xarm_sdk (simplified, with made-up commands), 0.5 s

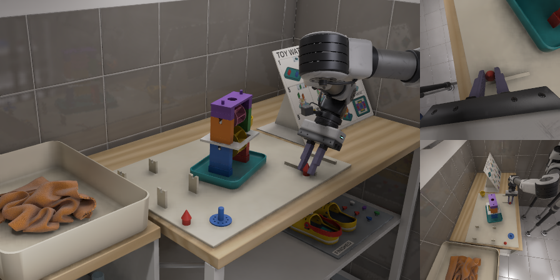R 547 97 27, 7 53 -84, 99 -14 -1, 21. Base. Camera 28 1183 590, 57 -73 -38, -78 -62 2
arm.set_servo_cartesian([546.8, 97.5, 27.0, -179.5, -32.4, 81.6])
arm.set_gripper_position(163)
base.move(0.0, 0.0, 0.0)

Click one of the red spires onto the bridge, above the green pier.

arm.set_servo_cartesian([571.8, 106.3, 110.6, -179.5, -32.3, 75.6])
arm.set_gripper_position(0)
base.move(0.0, 0.1, 0.0)
